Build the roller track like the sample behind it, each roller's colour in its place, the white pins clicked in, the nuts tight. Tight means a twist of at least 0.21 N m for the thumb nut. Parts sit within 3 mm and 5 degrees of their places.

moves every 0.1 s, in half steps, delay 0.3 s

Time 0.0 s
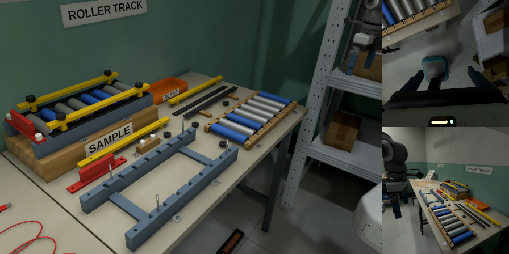C532 R648591497501600500580499559110e656492414

hold
B502500501
B509500505
B517500510
B526500517
B534501525
B541501531
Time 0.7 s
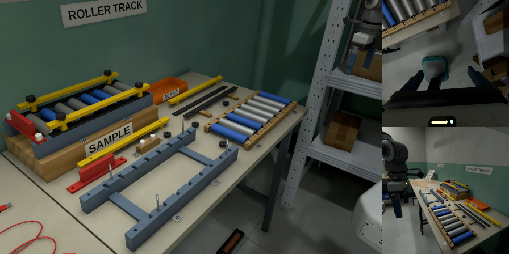C532 R646591499500600501580499560110e655492415

B547502536
R497500500 B550502538
R497500500 B552503540
B552503541
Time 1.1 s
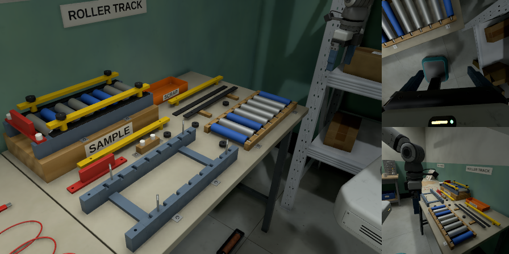C532 R632591509500600501578499563110e646492425

B551504539
B547504535
B542505530
B535505522
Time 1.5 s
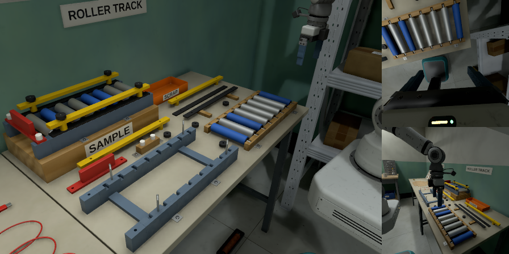C532 R608591522500600500572499569110e630492439

B528506513
R503500501 B519506502
B509507494
hold
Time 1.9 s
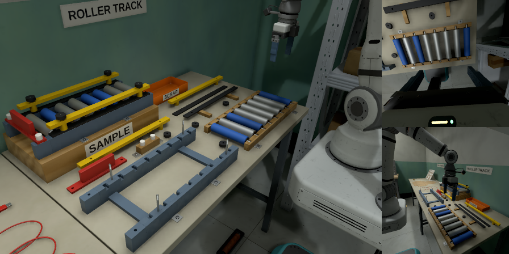C532 R586591530501600500565499576110e615492451

hold
hold
R500500500
hold
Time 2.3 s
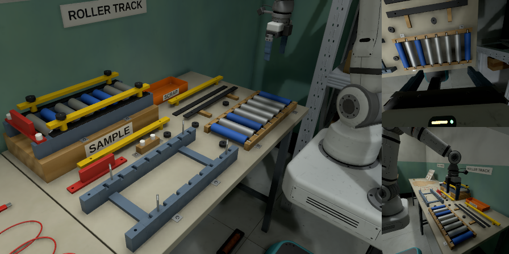C532 R583591533501600500565499576110e610492454

hold
R486520483500500500460 B500500500
R468544463500498500460
R452568442500498500460
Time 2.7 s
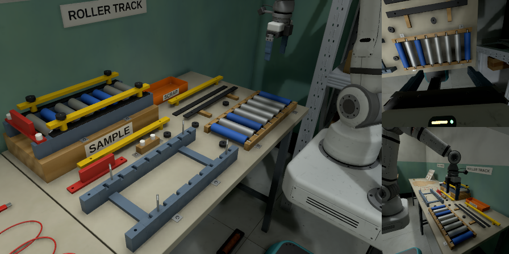C532 R584591533500600501565499576110e611492454

R446578431500498500460
R442584427500498500460
R440586428501498502462
R440586428501498502500
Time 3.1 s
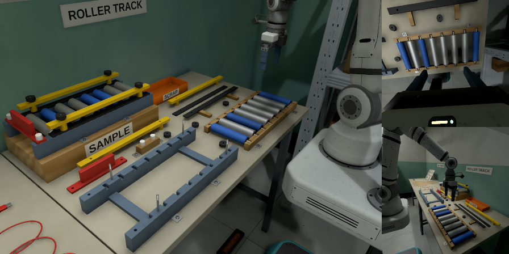C532 R577601525501600501564499576086e609492454

R442586427
R442584427498498501500
R446580431
R454568441499498503500
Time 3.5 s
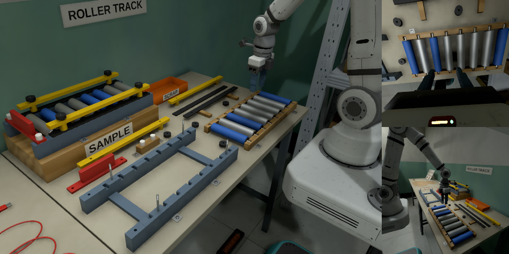C532 R564619511500600501563499577050e602494456

R462556452501498502500
R473538467
R481524478
R491510491
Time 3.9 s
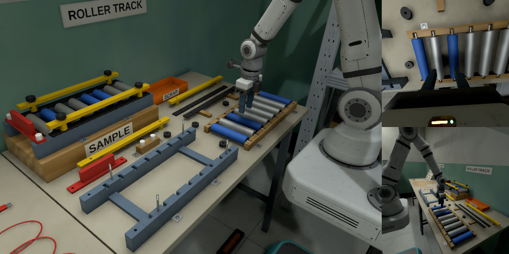C532 R553634498500600501562499578043e590498460

R498504496
hold
hold
hold
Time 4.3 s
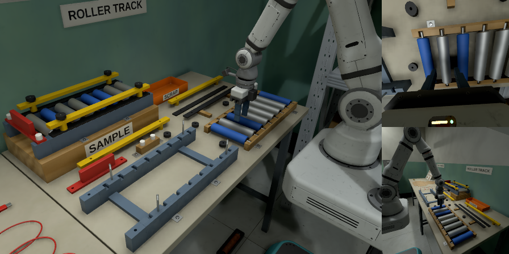C532 R550638494500600501562499578043e585500461

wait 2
R500524500
R500550500
R500564500
R498558501500498500500
R499544498
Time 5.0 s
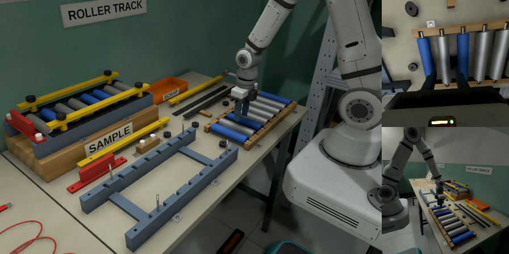C532 R550640494499600501562499579043e584501462

R499530498
R500514500
hold
hold
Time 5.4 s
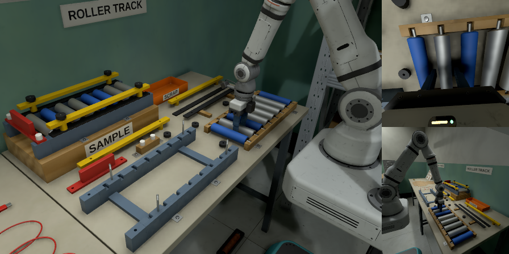C532 R550651494500600501561500579043e576507469

hold
R500500500500500500481
hold
hold
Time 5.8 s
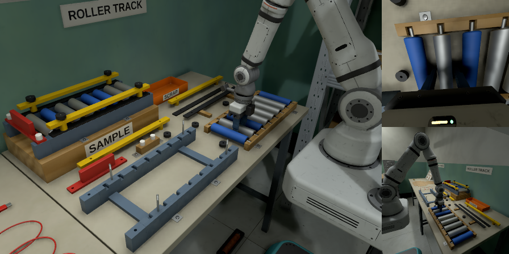C532 R550653494499600501561500579043e575509470

hold
hold
hold
hold
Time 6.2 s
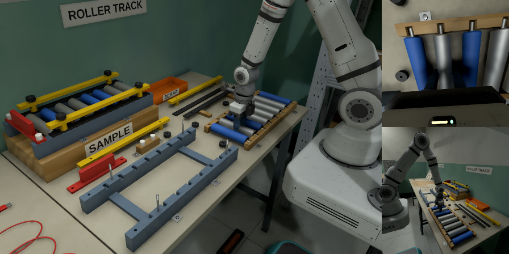C532 R550653494499600501561500579033e575509470

hold
R500468500
R499432498
R491398487
R477388471
R457398446
R441420425
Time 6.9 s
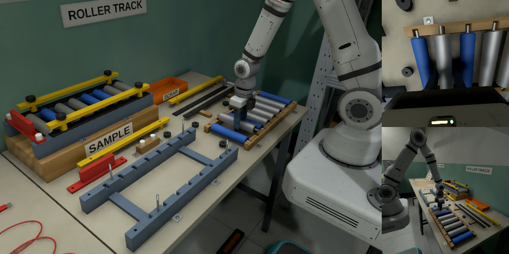C532 R550645494499600501561500579033e579505466

R429446409
R423468401
R418484397
R419496394
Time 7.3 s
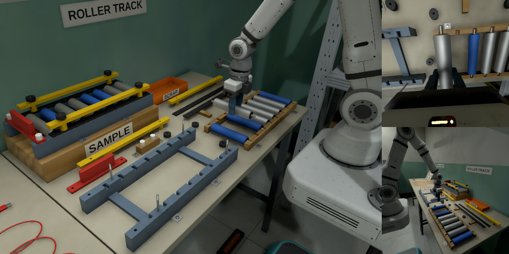C532 R540626483500600502561499579033e588496451

R417500395
R417500395
R417502395
R419502394
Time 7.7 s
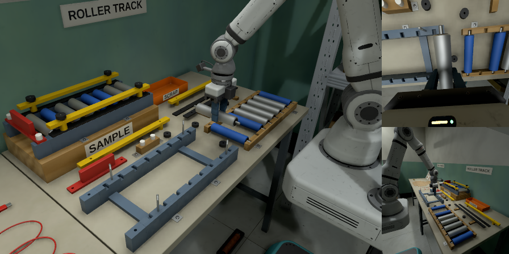C532 R524623463500600502561499579033e584496442

R417502395
R417500395
R417502395
R417502395
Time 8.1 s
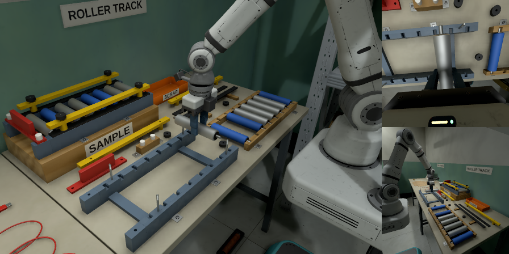C532 R507623442500600502561499579033e574499435

R417502395
R417502395
R420504396
R421508397
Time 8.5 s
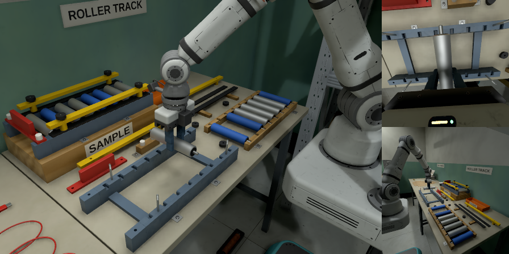C532 R490623422500600501561499579033e564505426

R424524403
R431542412
R449560437
R470566462
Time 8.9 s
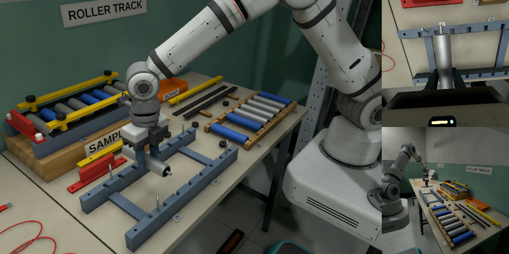C532 R473624401500600501561499579033e552515416

R488556486
R498538496
R500518500
hold
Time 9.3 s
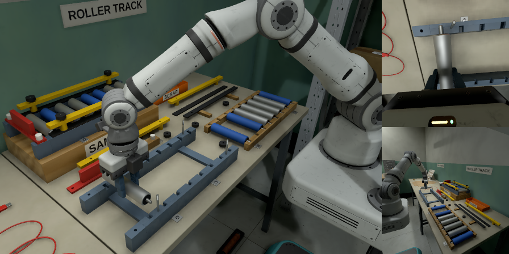C532 R464635390499600501561499579033e542528409

hold
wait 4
R499514503
R497528504
R497536504
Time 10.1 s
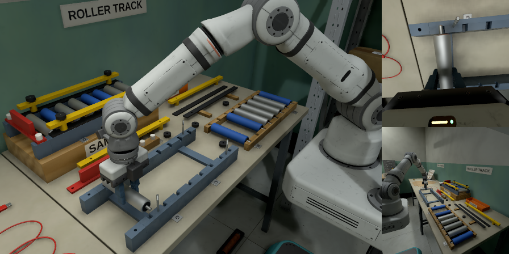C532 R463639390499600501561500579033e540531408

R498530501
R502526499
R502520499
R500510500
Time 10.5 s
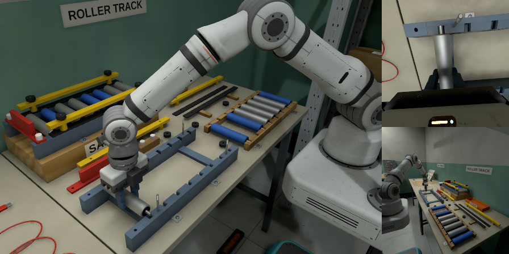C532 R463644390499600501561500579033e538534408

hold
hold
hold
R500500500500500500510
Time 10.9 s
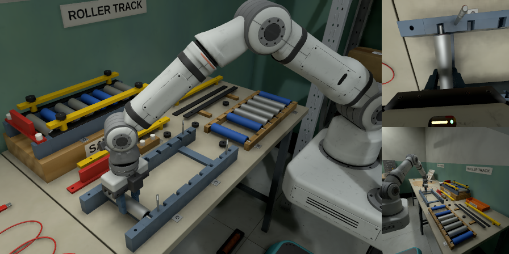C532 R463648390499600501561500579033e537536408

R500500500500500500509
hold
hold
hold
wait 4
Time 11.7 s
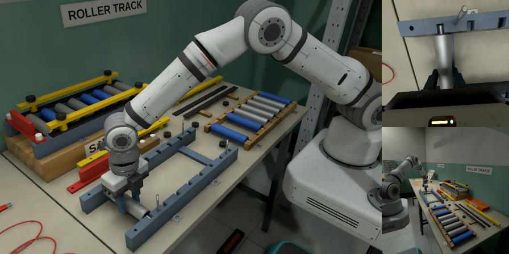C532 R463648390499600501561500579041e537536408

hold
R503464501
R507432508
R531422540
R559444575
R578470601
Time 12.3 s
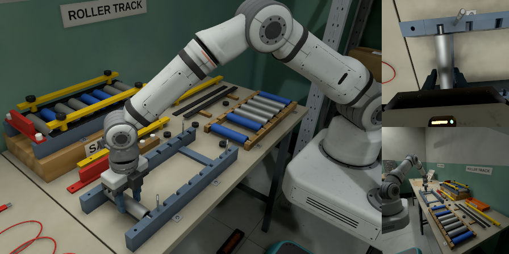C532 R463644390499600501561500579042e537535408

R584488607
R587498609
R586500610
R588500611
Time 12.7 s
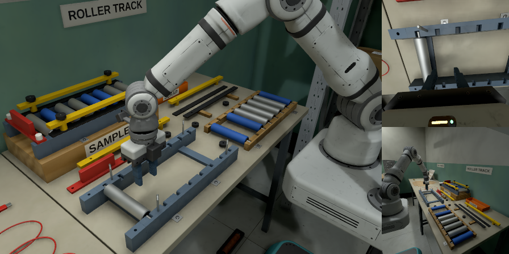C532 R476634405499600501561500579042e547521415

R587500609
R587500609
R586500610
R586500610
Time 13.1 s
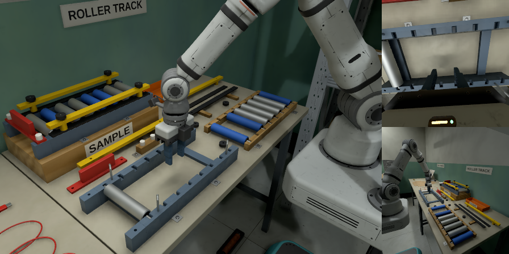C532 R494634427499600501561500579042e557510426

R586498610
R586498610
R586500610
R585500609501502497500
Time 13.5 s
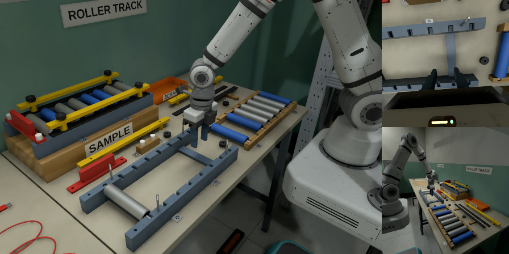C532 R512635448499600500561500579042e567503437

R582500603
R572504593
R558510577
R537516551
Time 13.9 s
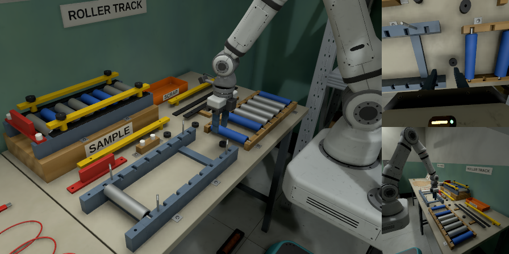C532 R530634470499600500562500579042e577500447

R519522526
R506516511
R500506504500500500500
hold
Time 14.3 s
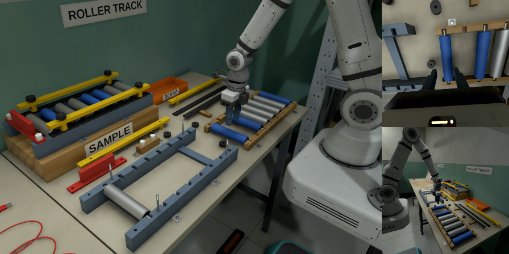C532 R541637483500600500562500579042e582499454

hold
hold
hold
hold
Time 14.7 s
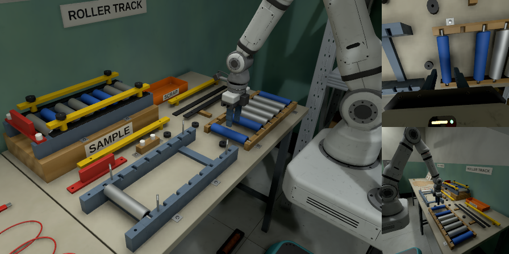C532 R541638484500600500562500579042e580500456

R502526499
R500550500
R500564500
R498560501
R502546499
R500530500
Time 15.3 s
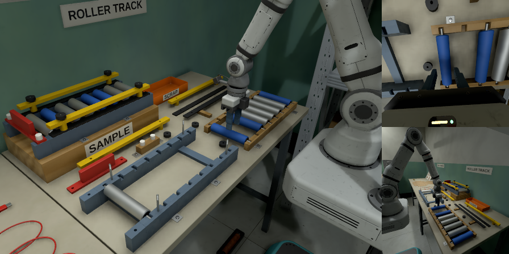C532 R541643483500600500562500579042e577503458

R500514500
hold
hold
hold
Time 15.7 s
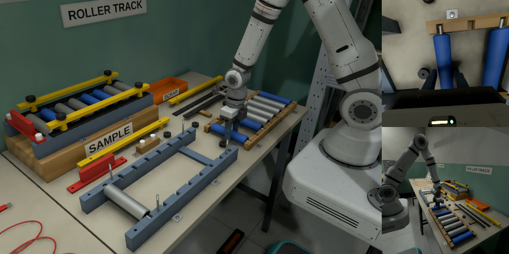C532 R541653483500600500562500579042e570508463

R500498500500498500482
hold
hold
hold
hold
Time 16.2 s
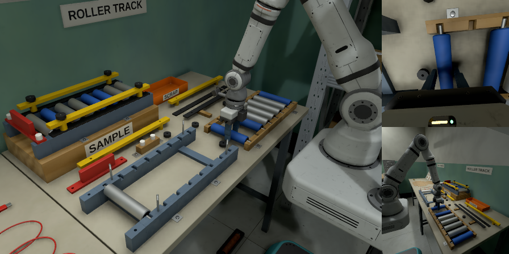C532 R541653483500600500561500579039e569509463

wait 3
R500468500
R498434496
R490400485
R476390470
